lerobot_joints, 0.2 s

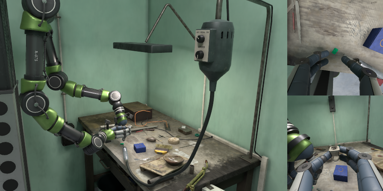R joints -11 -15 64 130 -57 -56, 460 -81 143, 98 17 6, 17 -98 -1, 15, tips 0 -16 144, 12 17 146, -12 17 146. L joints -19 3 76 39 -60 108, 458 26 51, 0 0 -100, 23 -97 0, 31, tips 0 24 145, 12 -23 147, -12 -24 146. Torso joints 762. Base. Camera 83 -1252 645, 36 90 -25, 93 -37 1
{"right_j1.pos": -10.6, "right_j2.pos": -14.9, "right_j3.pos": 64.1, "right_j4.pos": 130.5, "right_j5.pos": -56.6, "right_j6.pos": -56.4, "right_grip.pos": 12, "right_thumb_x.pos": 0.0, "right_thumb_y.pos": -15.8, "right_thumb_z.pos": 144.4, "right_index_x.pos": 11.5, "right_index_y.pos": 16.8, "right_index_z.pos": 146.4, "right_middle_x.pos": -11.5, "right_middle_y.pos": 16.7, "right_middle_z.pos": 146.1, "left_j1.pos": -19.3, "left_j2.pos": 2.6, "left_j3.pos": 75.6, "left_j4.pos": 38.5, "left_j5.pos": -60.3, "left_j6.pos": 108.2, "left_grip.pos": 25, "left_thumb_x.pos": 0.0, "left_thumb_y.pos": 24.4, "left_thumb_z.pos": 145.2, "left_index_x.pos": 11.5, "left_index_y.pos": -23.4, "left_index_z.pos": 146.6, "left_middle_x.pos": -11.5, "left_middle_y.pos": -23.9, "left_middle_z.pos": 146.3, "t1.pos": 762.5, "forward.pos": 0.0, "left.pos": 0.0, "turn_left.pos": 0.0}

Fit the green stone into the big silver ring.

{"right_j1.pos": -10.6, "right_j2.pos": -14.9, "right_j3.pos": 64.1, "right_j4.pos": 130.5, "right_j5.pos": -56.6, "right_j6.pos": -56.4, "right_grip.pos": 0, "right_thumb_x.pos": 0.0, "right_thumb_y.pos": 13.3, "right_thumb_z.pos": 129.4, "right_index_x.pos": 11.5, "right_index_y.pos": -10.1, "right_index_z.pos": 133.4, "right_middle_x.pos": -11.5, "right_middle_y.pos": -8.6, "right_middle_z.pos": 133.8, "left_j1.pos": -19.2, "left_j2.pos": 3.2, "left_j3.pos": 72.6, "left_j4.pos": 39.3, "left_j5.pos": -58.4, "left_j6.pos": 106.5, "left_grip.pos": 18, "left_thumb_x.pos": 0.0, "left_thumb_y.pos": 16.6, "left_thumb_z.pos": 143.2, "left_index_x.pos": 11.5, "left_index_y.pos": -17.7, "left_index_z.pos": 145.1, "left_middle_x.pos": -11.5, "left_middle_y.pos": -18.1, "left_middle_z.pos": 145.2, "t1.pos": 762.5, "forward.pos": 0.0, "left.pos": 0.0, "turn_left.pos": 0.0}
